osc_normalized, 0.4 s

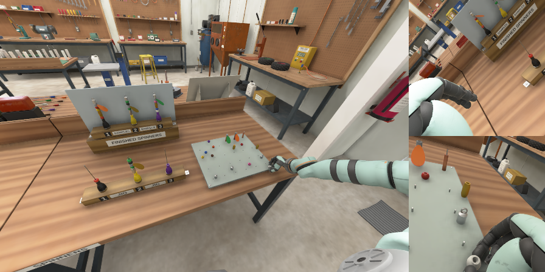R 442 -518 -2, 27 32 -91, 76 -65 -1, 5, tips 15 24 90, 15 47 92, 6 36 60. L 308 400 318, 0 0 -100, -100 0 0, 81, tips 13 10 103, 18 -89 104, 3 -90 105. Base. Head -20 32. Camera 153 -31 548, 71 -29 -63, -34 -94 5

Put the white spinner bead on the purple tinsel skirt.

[-0.001, 0.000, 0.019, 0.000, 0.000, 0.000, 0.97, 0.000, 0.000, 0.000, 0.000, 0.000, 0.000, 0.000, 0.000, -0.015, 0.000, 0.000, 0.000, 0.000, 0.000, 0.000, -1.00, 0.000, 0.000, 0.000, 0.000, 0.000, 0.000, 0.000, 0.000, 0.000, 0.000, 0.000, 0.000, 0.000, 0.000]
